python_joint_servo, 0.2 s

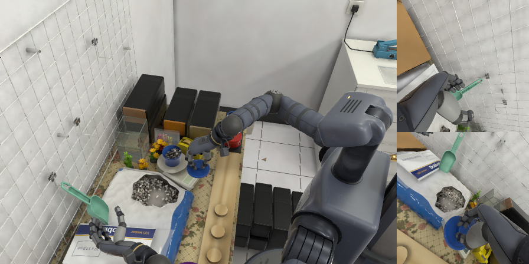R joints 82 28 -74 114 57 -84 58, 503 -10 154, 0 0 -100, 91 42 0, 13, tips 15 32 124, 24 58 125, 6 62 125, -10 43 56, -22 42 51. L joints 2 66 0 117 -155 27 -21, 594 364 239, 76 -63 16, -63 -65 43, 60, tips 15 -9 124, 21 -84 125, 4 -84 125, -12 -84 121, -27 -87 109. Torso joints 511. Base. Camera 125 691 1044, 36 -65 -67, -86 -50 3
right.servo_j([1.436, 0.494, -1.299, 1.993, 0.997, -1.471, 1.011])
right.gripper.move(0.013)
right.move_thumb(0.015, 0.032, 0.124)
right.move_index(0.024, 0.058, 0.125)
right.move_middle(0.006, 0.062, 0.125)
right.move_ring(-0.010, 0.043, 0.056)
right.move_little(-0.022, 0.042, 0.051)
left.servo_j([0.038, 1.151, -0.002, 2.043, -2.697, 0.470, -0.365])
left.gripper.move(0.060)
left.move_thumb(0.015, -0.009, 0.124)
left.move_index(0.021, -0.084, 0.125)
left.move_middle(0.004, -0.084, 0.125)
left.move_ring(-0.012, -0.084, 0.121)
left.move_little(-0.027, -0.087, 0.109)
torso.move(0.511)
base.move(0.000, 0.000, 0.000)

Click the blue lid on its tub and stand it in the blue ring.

right.servo_j([1.453, 0.534, -1.294, 1.840, 1.046, -1.375, 0.850])
right.gripper.move(0.000)
right.move_thumb(0.016, 0.050, 0.118)
right.move_index(0.022, 0.051, 0.122)
right.move_middle(0.006, 0.053, 0.121)
right.move_little(-0.021, 0.042, 0.051)
left.servo_j([0.038, 1.151, -0.002, 2.042, -2.698, 0.469, -0.365])
left.move_middle(0.004, -0.085, 0.125)
